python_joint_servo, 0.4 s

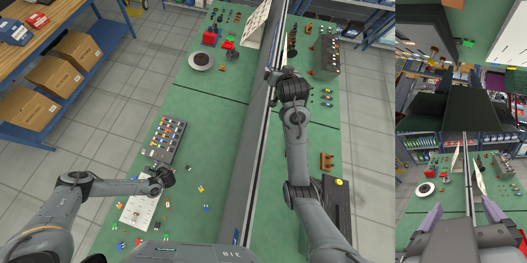R joints 25 21 -11 105 0 -70 20, 684 -314 512, 85 -19 -49, -16 -98 9, 94. L joints 32 37 -109 94 37 -94 -58, 320 279 97, 38 60 -70, -87 49 -6, 37. Torso joints 716. Base. Camera 216 3 973, 36 2 -93, 6 -100 0
right.servo_j([0.441, 0.358, -0.187, 1.830, -0.001, -1.222, 0.357])
right.gripper.move(0.094)
left.servo_j([0.558, 0.641, -1.897, 1.642, 0.645, -1.647, -1.009])
left.gripper.move(0.037)
torso.move(0.716)
base.move(0.000, 0.000, 0.000)

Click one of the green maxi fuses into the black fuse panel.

right.servo_j([0.441, 0.357, -0.186, 1.830, -0.003, -1.221, 0.357])
left.servo_j([0.456, 0.566, -1.810, 1.466, 0.590, -1.568, -1.038])
